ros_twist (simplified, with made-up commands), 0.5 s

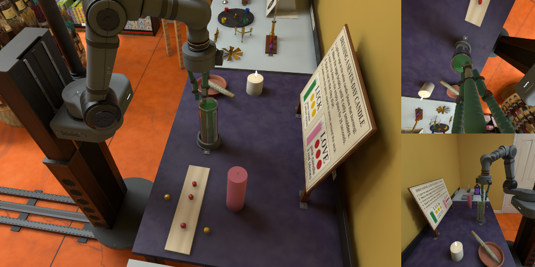R 454 73 238, 1 0 -100, -50 -87 0, 23. Base. Camera 615 -659 914, -15 64 -76, 98 18 -5

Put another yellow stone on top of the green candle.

twist: {linear: {x: -0.033, y: -0.161, z: -0.026}, angular: {x: -0.15, y: -0.28, z: -0.21}}
gripper: {position: 0.033}
cmd_vel: {linear: {x: 0.000, y: 0.000}, angular: {z: 0.000}}
